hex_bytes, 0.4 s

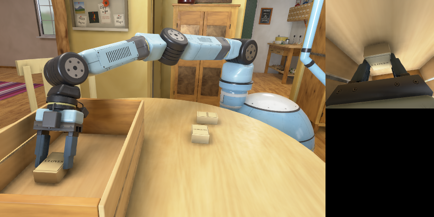R -244 293 414, -2 87 -50, 100 0 -5, 54. Camera 1091, 1 35 94, 100 -3 0

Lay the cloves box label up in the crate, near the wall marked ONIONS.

7F98038037F67FC7F9441
